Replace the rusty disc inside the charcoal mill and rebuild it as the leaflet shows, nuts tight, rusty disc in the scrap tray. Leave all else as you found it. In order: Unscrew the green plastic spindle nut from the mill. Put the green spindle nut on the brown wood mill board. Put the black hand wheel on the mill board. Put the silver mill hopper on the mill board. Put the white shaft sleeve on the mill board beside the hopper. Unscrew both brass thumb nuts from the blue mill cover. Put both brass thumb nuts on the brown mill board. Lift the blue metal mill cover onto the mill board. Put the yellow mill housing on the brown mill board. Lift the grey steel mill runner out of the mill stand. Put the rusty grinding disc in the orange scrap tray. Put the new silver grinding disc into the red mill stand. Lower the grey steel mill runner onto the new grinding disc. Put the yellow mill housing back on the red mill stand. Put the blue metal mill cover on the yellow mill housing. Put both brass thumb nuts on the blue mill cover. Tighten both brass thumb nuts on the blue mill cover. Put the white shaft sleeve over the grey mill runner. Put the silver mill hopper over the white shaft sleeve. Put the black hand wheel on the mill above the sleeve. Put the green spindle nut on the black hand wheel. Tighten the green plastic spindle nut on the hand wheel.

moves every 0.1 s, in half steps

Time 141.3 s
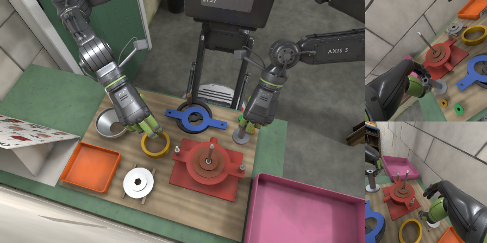C563 R478641319534594496540481410043t514518624i523575625m506576625r490540566l479539560e414612410 L546659327500600501542499591015t516467624i524437625m505438625r490457556l478458551e632592348

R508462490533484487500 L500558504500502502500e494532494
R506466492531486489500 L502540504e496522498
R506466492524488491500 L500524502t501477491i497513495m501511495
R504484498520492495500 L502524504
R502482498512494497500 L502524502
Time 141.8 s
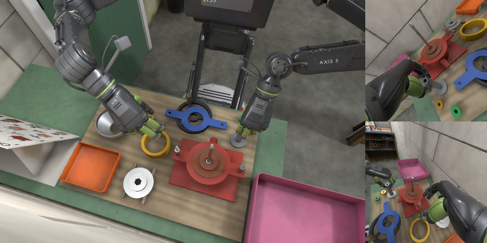C563 R480633318541589521548499412043t514518624i523575625m506576625r490540566l479539560e421608397 L546668327499600499543501590015t515469624i524439624m507439624r490457556l478458551e631598348

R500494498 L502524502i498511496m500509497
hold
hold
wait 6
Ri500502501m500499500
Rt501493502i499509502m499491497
